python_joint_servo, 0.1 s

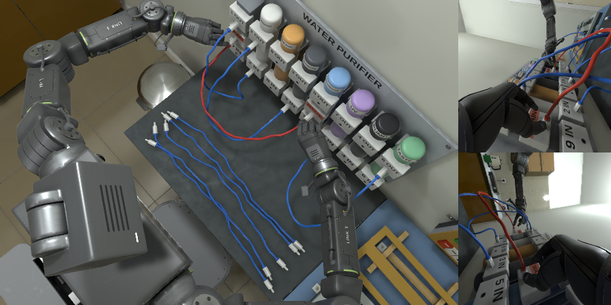R joints 53 46 -78 90 3 23 23, 570 -58 243, 64 54 -55, -13 78 62, 11, tips 14 23 104, 13 57 105, 6 36 59, -8 34 52, -18 34 46. L joints 25 58 -34 83 -34 45 57, 569 277 248, 66 -40 -64, -4 82 -57, 12, tips 13 -22 105, 13 -57 105, 6 -37 59, -8 -35 52, -18 -33 47. Torso joints 875. Base. Camera 183 -177 1286, 17 19 -97, 74 -67 0
right.servo_j([0.924, 0.797, -1.367, 1.563, 0.049, 0.394, 0.409])
right.gripper.move(0.011)
right.move_thumb(0.014, 0.023, 0.104)
right.move_index(0.013, 0.057, 0.105)
right.move_middle(0.006, 0.036, 0.059)
right.move_ring(-0.008, 0.034, 0.052)
right.move_little(-0.018, 0.034, 0.046)
left.servo_j([0.444, 1.004, -0.589, 1.441, -0.601, 0.779, 0.991])
left.gripper.move(0.012)
left.move_thumb(0.013, -0.022, 0.105)
left.move_index(0.013, -0.057, 0.105)
left.move_middle(0.006, -0.037, 0.059)
left.move_ring(-0.008, -0.035, 0.052)
left.move_little(-0.018, -0.033, 0.047)
torso.move(0.875)
base.move(0.000, 0.000, 0.000)

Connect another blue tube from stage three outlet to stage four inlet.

right.servo_j([0.924, 0.797, -1.367, 1.564, 0.049, 0.394, 0.409])
right.gripper.move(0.012)
right.move_thumb(0.013, 0.022, 0.104)
right.move_index(0.013, 0.056, 0.105)
right.move_middle(0.006, 0.036, 0.061)
right.move_ring(-0.008, 0.035, 0.054)
right.move_little(-0.018, 0.033, 0.047)
left.servo_j([0.443, 1.005, -0.588, 1.442, -0.600, 0.779, 0.991])
left.move_thumb(0.012, -0.022, 0.105)
left.move_index(0.013, -0.056, 0.106)
left.move_middle(0.005, -0.037, 0.060)
left.move_ring(-0.008, -0.034, 0.054)
left.move_little(-0.018, -0.033, 0.049)
